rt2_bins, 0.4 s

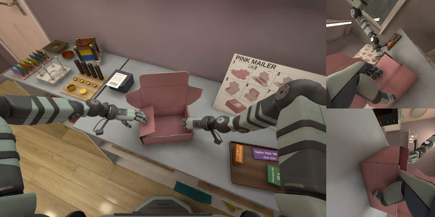R 512 -128 33, 59 10 -80, -10 99 6, 4, tips 15 32 103, 20 47 104, 4 49 103, -10 49 102. L 472 122 99, 4 -33 -94, -8 94 -34, 59, tips 12 -3 105, 17 -75 106, 3 -76 105, -10 -76 102. Base. Head 0 54. Camera 122 1 711, 58 0 -81, 0 -100 0

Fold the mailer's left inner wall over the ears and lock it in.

0 128 128 128 128 128 128 254 128 128 128 128 128 128 128 128 128 128 128 128 131 99 112 149 130 128 65 128 128 128 129 128 128 128 128 128 128 128 128 128 128 128 128 128
